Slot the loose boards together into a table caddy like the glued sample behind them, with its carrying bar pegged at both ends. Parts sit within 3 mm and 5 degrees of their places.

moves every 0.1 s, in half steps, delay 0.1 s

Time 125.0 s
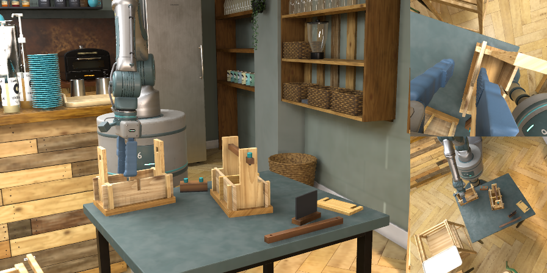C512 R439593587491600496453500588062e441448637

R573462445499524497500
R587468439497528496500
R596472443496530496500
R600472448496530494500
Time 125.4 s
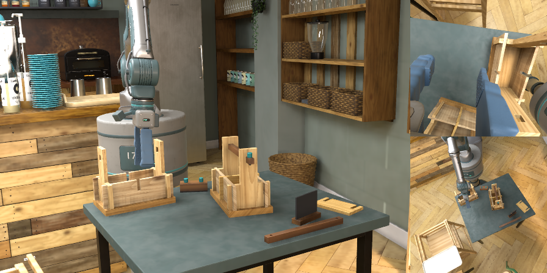C512 R455586575492600496470502595080e448447638

R602472453498530495500
R604474458498528495500
R607474466496528494500
R609474474497528492500
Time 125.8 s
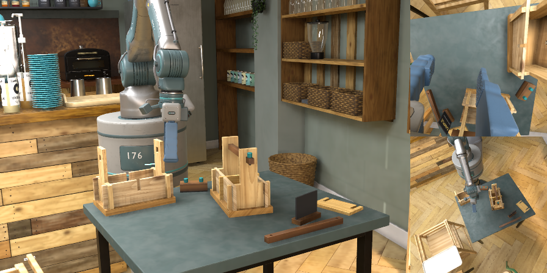C512 R477581565494600496492503600080e457451636

R611474480499526493500
R613476485501526494500
R612476491501526494500
R613476499500526491500
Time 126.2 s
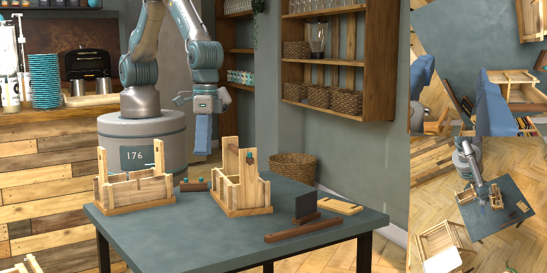C512 R501576561496600497512504599080e468456635

R612476505500526491500
R612478509501526494500
R613488516503524495500
R612500523504524493500
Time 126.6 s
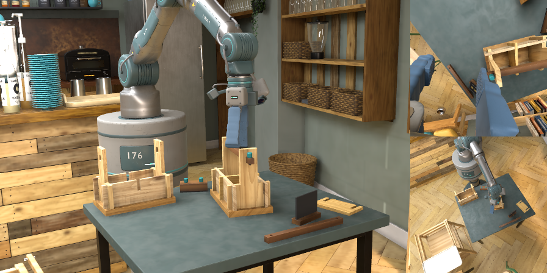C512 R525572562500600498531502595080e478462635

R606516529504522493500
R603528532504522493500
R598540536504522493500
R596548540505520494500
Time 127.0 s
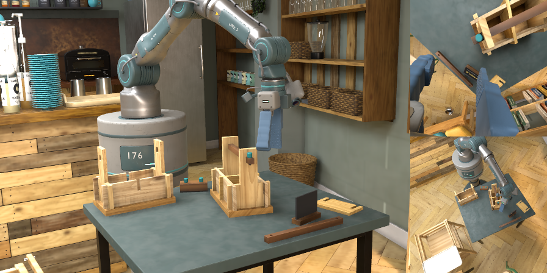C512 R548576568503600501547498588080e490471635

R593550547504520496500
R591550550504520496500
R589548554505520494500
R587548558505520494500
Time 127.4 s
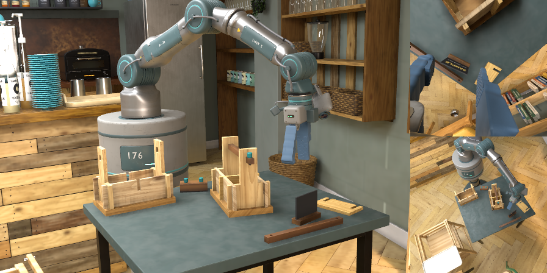C512 R568587577506600504559494580080e501483637

R586550561506520496500
R583550566506518496500
R570554560506516496500
R555554550504514496500
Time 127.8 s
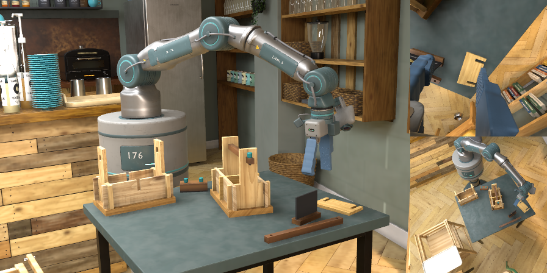C512 R586599590508599507570489571080e511496640

R533550532504508497500
R514538516
R502524505
R498512504
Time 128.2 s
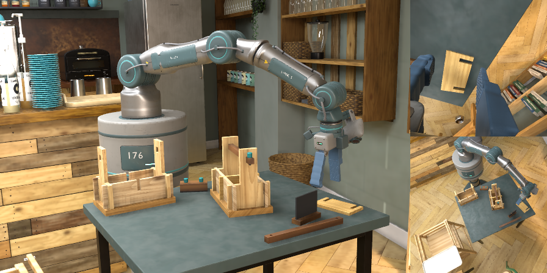C512 R593609595509599509573487567080e517506643

hold
hold
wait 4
R496496503
R495494502
